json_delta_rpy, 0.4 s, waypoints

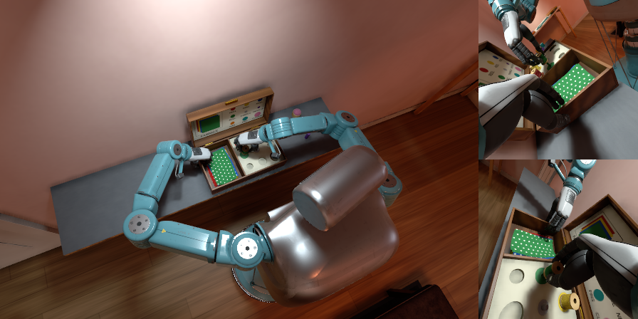R 452 51 114, 0 0 -100, 56 83 0, 23, tips 15 27 124, 21 65 126, 4 65 125. L 477 234 66, 1 0 -100, -2 100 0, 23, tips 15 -28 124, 21 -66 126, 4 -66 126. Base. Camera 69 347 1136, 32 -23 -92, -40 -91 9

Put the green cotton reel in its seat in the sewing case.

{"right": {"position": {"x": -2.1, "y": 0.1, "z": -6.7}, "grip": 0.08, "thumb": {"thumb_x": 0.8, "thumb_y": 10.1, "thumb_z": -2.2}, "index": {"index_x": -0.6, "index_y": -6.8, "index_z": -2.0}, "middle": {"middle_x": 0.5, "middle_y": -3.9, "middle_z": -0.7}}, "left": {"position": {"x": 0.0, "y": 0.1, "z": 0.0}, "thumb": {"thumb_x": -0.1, "thumb_y": 0.7, "thumb_z": 0.0}, "index": {"index_x": 0.0, "index_y": 0.1, "index_z": 0.0}, "middle": {"middle_x": 0.0, "middle_y": -0.1, "middle_z": 0.0}}}
